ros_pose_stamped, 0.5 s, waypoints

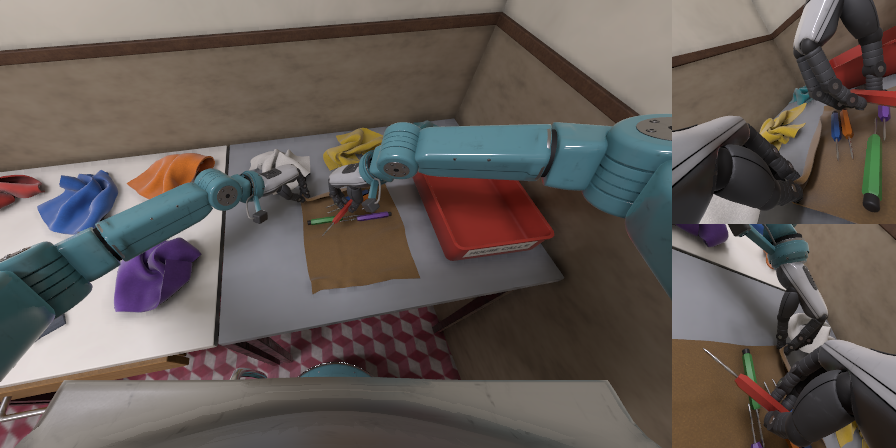R 510 -27 65, -4 -7 -100, 61 79 -8, 10, tips 15 35 124, 21 59 125, 4 60 125. L 569 85 29, 13 -39 -91, -77 54 -34, 0, tips 15 -39 125, 21 -52 126, 5 -49 126. Base. Head 0 57. Camera 143 0 554, 54 0 -84, 0 -100 0
right_pose: {position: {x: 0.5095, y: -0.0266, z: 0.0649}, orientation: {x: -0.325, y: -0.945, z: 0.041, w: 0.007}}
right_gripper: {position: 0.0098}
right_thumb: {thumb_x: 0.0154, thumb_y: 0.0347, thumb_z: 0.1237}
right_index: {index_x: 0.0213, index_y: 0.0588, index_z: 0.1246}
right_middle: {middle_x: 0.0042, middle_y: 0.0603, middle_z: 0.1248}
left_pose: {position: {x: 0.5686, y: 0.0850, z: 0.0294}, orientation: {x: 0.431, y: -0.877, z: 0.208, w: 0.026}}
left_gripper: {position: 0.0000}
left_thumb: {thumb_x: 0.0153, thumb_y: -0.0390, thumb_z: 0.1254}
left_index: {index_x: 0.0209, index_y: -0.0524, index_z: 0.1262}
left_middle: {middle_x: 0.0047, middle_y: -0.0487, middle_z: 0.1258}
base: {forward: 0.0000, left: 0.0000, turn_left: 0.000}
head: {pan: -0.001, tilt: 1.000}

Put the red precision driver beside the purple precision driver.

right_pose: {position: {x: 0.4917, y: -0.0372, z: 0.0696}, orientation: {x: -0.159, y: -0.986, z: 0.057, w: 0.015}}
right_gripper: {position: 0.0000}
right_thumb: {thumb_x: 0.0163, thumb_y: 0.0406, thumb_z: 0.1218}
right_index: {index_x: 0.0210, index_y: 0.0540, index_z: 0.1230}
right_middle: {middle_x: 0.0042, middle_y: 0.0585, middle_z: 0.1242}
left_thumb: {thumb_x: 0.0159, thumb_y: -0.0524, thumb_z: 0.1204}
left_index: {index_x: 0.0199, index_y: -0.0415, index_z: 0.1221}
left_middle: {middle_x: 0.0049, middle_y: -0.0439, middle_z: 0.1239}
base: {forward: 0.0000, left: -0.0001, turn_left: 0.000}
